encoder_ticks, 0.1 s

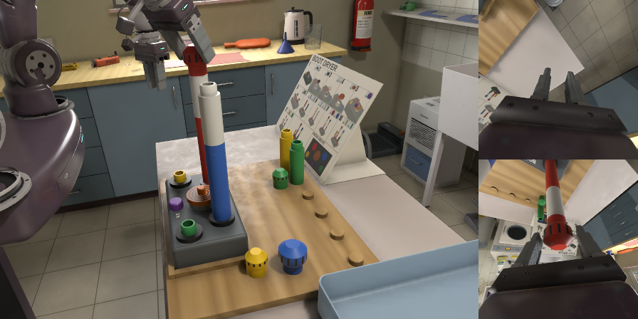R joints -37 2 11 108 0 29 1, 408 75 392, 40 30 -87, -60 80 0, 67. L joints 39 6 27 107 0 40 1, 319 399 252, 0 0 -100, -64 77 0, 30. Torso joints 807. Base. Camera 333 -693 538, 17 87 -46, 97 -23 -7
1626,2068,2173,3277,2045,2381,2056,67,2491,2114,2358,3266,2043,2501,2058,30,807,0,0,2048

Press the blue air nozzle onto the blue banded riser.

1630,2059,2145,3248,2050,2448,2048,67,2491,2114,2358,3266,2043,2500,2058,30,807,0,0,2048
